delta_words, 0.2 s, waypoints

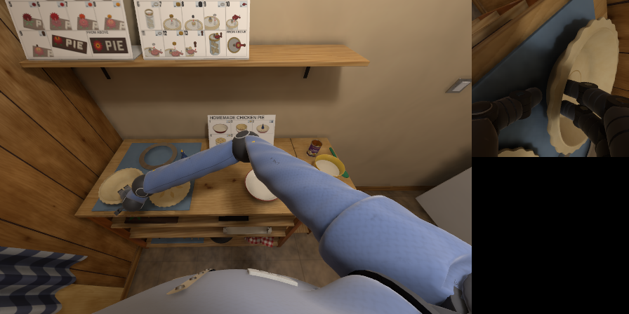R -563 793 406, -56 70 44, -55 -71 43, 22, tips 0 -23 176, 15 22 178, -15 21 178. Base. Head 0 49. Camera 836, 0 75 66, 100 0 0

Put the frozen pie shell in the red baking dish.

R right 0 close 10t500505500i500495500m500495500 E500500
